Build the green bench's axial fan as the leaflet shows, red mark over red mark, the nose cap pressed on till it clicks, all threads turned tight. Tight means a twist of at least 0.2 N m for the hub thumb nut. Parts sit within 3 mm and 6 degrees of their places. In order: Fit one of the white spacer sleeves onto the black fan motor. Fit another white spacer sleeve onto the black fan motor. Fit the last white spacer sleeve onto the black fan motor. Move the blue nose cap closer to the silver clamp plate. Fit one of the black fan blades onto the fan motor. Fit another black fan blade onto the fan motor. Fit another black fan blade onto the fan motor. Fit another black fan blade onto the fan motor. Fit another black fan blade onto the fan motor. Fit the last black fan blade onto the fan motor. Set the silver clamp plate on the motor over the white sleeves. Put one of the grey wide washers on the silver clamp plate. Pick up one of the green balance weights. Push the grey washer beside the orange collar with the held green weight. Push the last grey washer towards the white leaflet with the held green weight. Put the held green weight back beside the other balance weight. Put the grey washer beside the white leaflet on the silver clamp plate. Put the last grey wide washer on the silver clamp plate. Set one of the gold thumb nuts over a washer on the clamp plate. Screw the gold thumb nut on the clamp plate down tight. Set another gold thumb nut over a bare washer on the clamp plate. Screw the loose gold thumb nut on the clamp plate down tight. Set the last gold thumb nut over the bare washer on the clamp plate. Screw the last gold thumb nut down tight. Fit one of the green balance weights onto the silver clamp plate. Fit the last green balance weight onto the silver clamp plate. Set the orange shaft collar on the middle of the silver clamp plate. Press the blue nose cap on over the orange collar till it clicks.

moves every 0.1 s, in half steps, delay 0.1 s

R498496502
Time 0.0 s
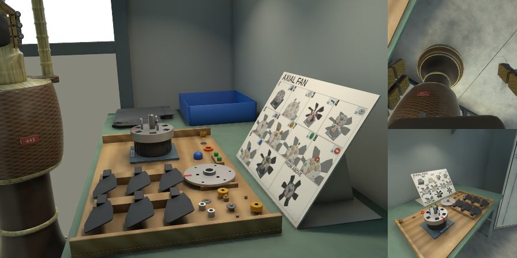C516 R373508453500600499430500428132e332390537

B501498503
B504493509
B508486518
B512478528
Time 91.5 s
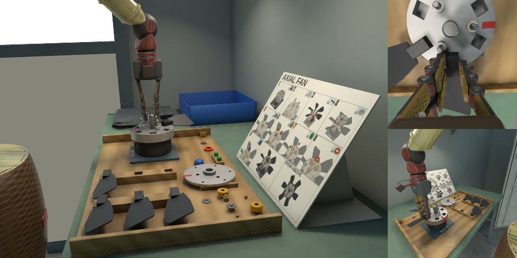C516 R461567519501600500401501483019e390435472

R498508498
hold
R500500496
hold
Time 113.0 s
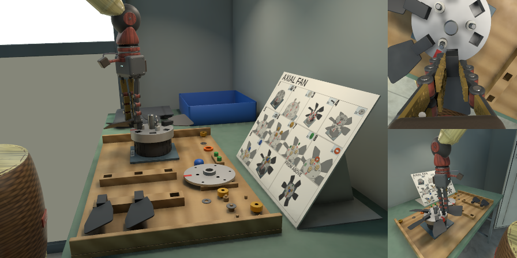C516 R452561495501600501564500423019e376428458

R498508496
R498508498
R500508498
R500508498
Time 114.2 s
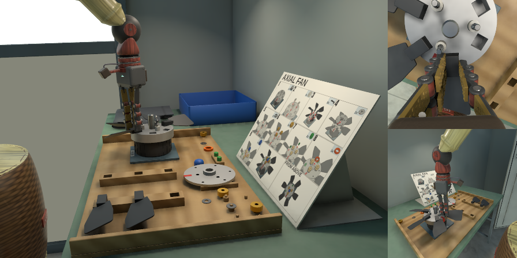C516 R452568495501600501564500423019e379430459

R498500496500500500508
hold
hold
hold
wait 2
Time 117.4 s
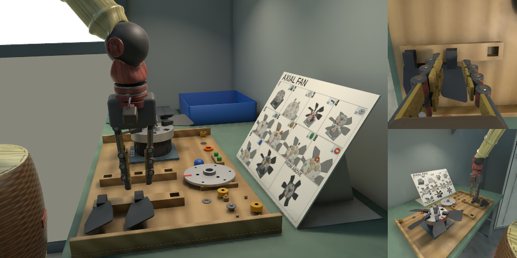C516 R466575414499600509599500517031e393436431

R498498500
hold
hold
R496496502
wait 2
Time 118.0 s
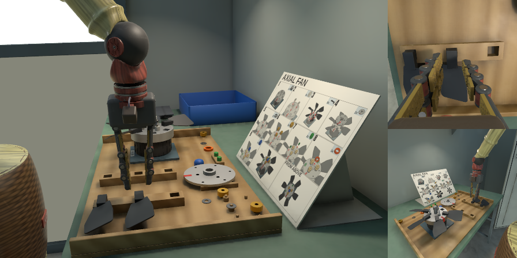C516 R466575414499600508599500517031e393436431

R498498502
hold
R498504502500500500497
R498514500
R498524500498500500500
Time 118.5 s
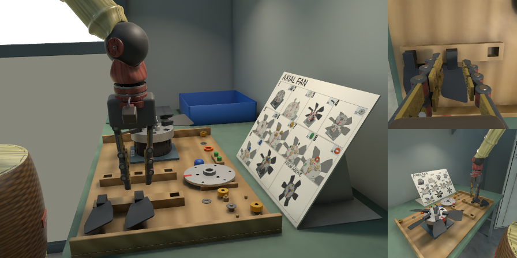C516 R466576414499600508599500517031e393436431

R498530500
R496528502
R496522502
R498512502
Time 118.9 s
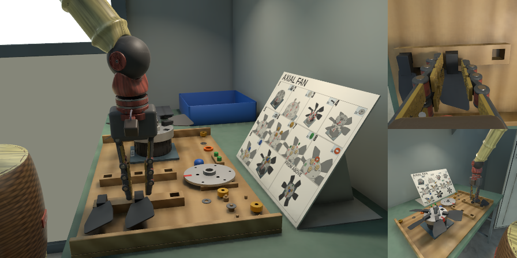C516 R466582414498600507599500517028e397439430

hold
hold
R498496500500500500485
hold
hold
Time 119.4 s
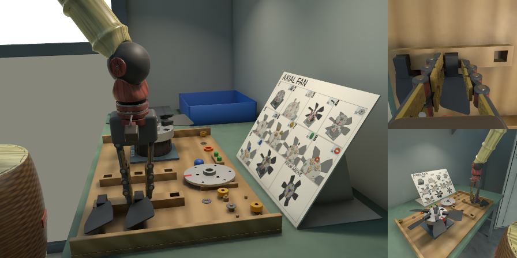C516 R466584415499600507599500517028e398439430

hold
hold
hold
hold
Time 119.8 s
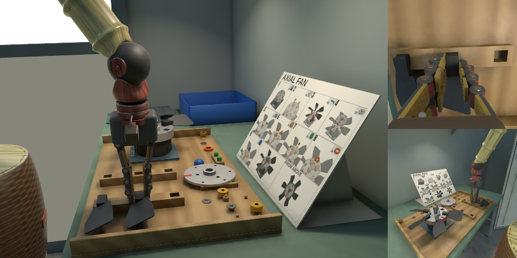C516 R466584414499600508599500517020e398439430

R498496500500500500492
hold
hold
hold
hold
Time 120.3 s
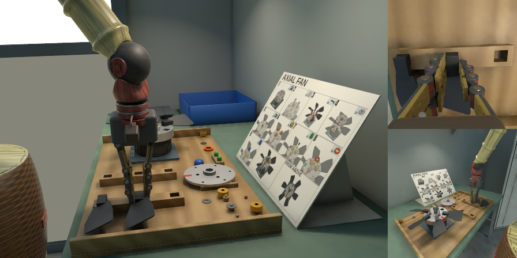C516 R466584414498600508599500517019e398439430

hold
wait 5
R498486500
R498476500
R496470502
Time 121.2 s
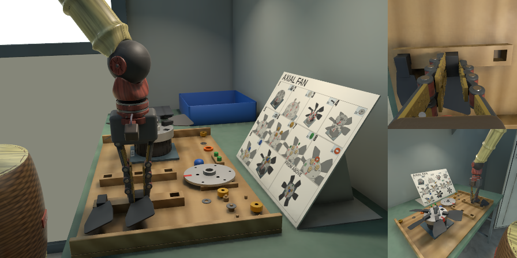C516 R466582414498600508599500517019e397439430

R496464502
R499448508
R497436520
R498442554498500500500
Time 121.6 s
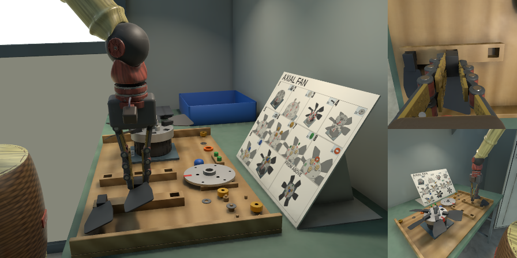C516 R466574415499600507599500517019e393436432

R496456586
R497466602498500500500
R497468602
R497468602500500500500
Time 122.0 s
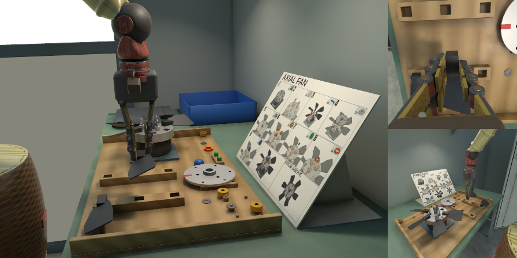C516 R466564437499600505599500517019e384431441

R499468602500500498500
R499468602500500498500
R497468602500500500500
R499468602500500500500
